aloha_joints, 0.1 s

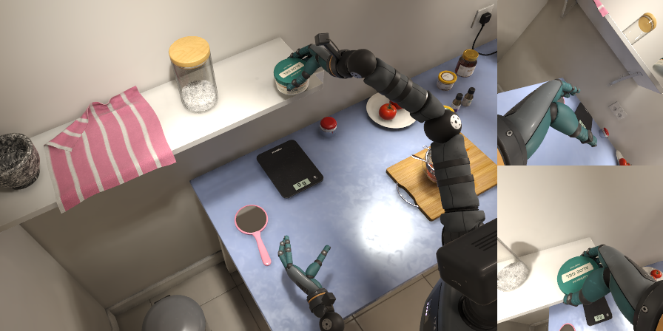R joints -34 122 66 63 74 -76 90, 540 -477 545, 70 17 -69, 24 -97 1, 86, tips 19 -2 125, 20 101 125, 4 97 125, -13 94 121, -28 94 107. L joints 29 16 -63 101 -25 -17 147, 425 -177 202, 3 -100 0, -100 -3 1, 96, tips 15 12 123, 21 -103 125, 4 -106 126, -13 -107 122, -28 -105 102. Torso joints 713. Camera 336 375 1351, 23 -54 -81, -95 -29 -7
[0.498, 0.278, -1.105, 1.761, -0.434, -0.290, 2.562, 1.00, 0.015, 0.012, 0.123, 0.021, -0.103, 0.125, 0.004, -0.106, 0.126, -0.013, -0.107, 0.122, -0.028, -0.105, 0.102, -0.596, 2.135, 1.156, 1.107, 1.284, -1.325, 1.568, 0.90, 0.019, -0.002, 0.125, 0.020, 0.101, 0.125, 0.004, 0.097, 0.125, -0.013, 0.094, 0.121, -0.028, 0.094, 0.107, 0.713]

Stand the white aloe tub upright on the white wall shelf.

[0.498, 0.279, -1.105, 1.763, -0.434, -0.290, 2.561, 1.00, 0.015, 0.011, 0.123, 0.021, -0.105, 0.124, 0.004, -0.106, 0.126, -0.013, -0.107, 0.122, -0.028, -0.104, 0.103, -0.694, 2.243, 1.134, 0.876, 1.278, -1.239, 1.559, 0.74, 0.020, 0.032, 0.124, 0.020, 0.085, 0.128, 0.004, 0.087, 0.125, -0.012, 0.089, 0.122, -0.028, 0.095, 0.107, 0.713]
